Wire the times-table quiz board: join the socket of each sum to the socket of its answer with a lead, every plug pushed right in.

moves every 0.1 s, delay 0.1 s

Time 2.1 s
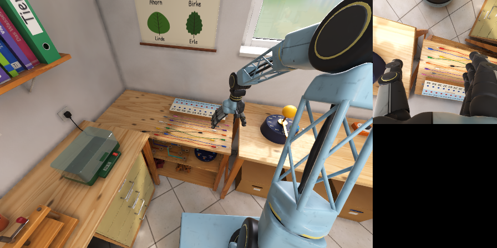C547 R562664406500600500400500506153t500408676i530590678m500590678r470590678e572524315

hold
Ri500503499r500503499
Ri500513494r500513494
Ri500520490r500520490
Ri500527483r500527483
Ri500521485r500521485
Ri500513490r500513490
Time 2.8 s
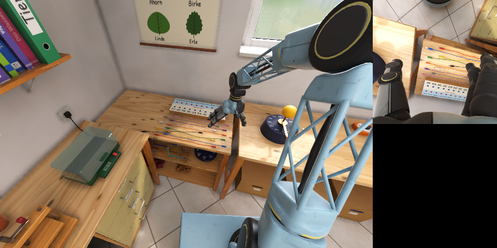C547 R562664406500600500400500506153t500407676i530615665m500590678r470615665e572524315

Ri500507494r500507494
hold
hold
Ri500502498r500502498 B500500502
B500500509
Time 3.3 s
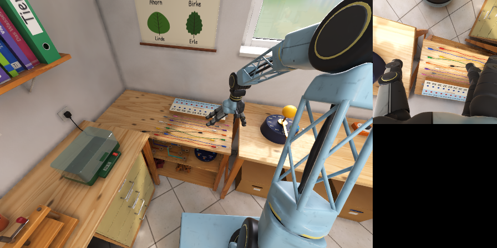C547 R562664406500600500400500506153t500407676i530622659m500590678r470622659e572524315

B500500518
B500500528
R499500500 B500500537
R499500500 B500500545
R498500500 B500500552
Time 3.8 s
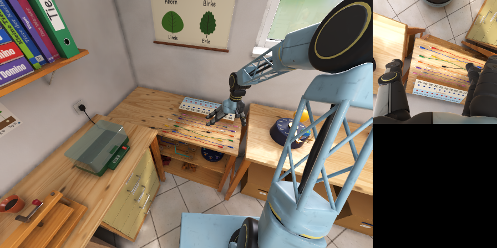C547 R562664406500600500400500506153t500407676i530622659m500590678r470622659e574524315

B500500559
B500500565
B500500570
B500500574
B500500578
